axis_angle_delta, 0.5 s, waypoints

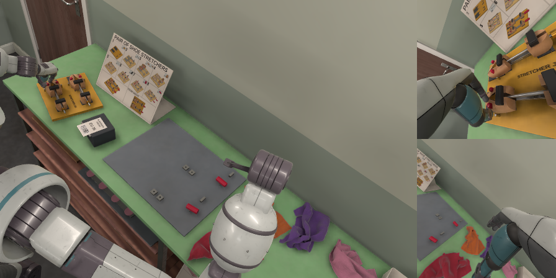R 465 -672 458, 0 0 -100, 100 0 0, 119, tips 21 -14 152, 30 130 154, 6 130 155. L 766 524 73, 7 39 -92, -100 1 -7, 9, tips 21 -38 153, 24 -79 155, 9 -54 86. Base. Camera -177 -718 1303, 64 22 -74, 45 -88 13

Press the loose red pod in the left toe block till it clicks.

right position: 0.0 0.0 0.0; rotation: -0.31 0.95 -0.02 0.1
left position: 0.0 0.0 1.7; rotation: -0.32 0.71 -0.63 0.2; gripper: 0.4; thumb: 0.0 -0.1 0.1; index: 0.0 0.2 0.1; middle: 0.0 0.0 0.7
base: 0.0 0.0 0.0
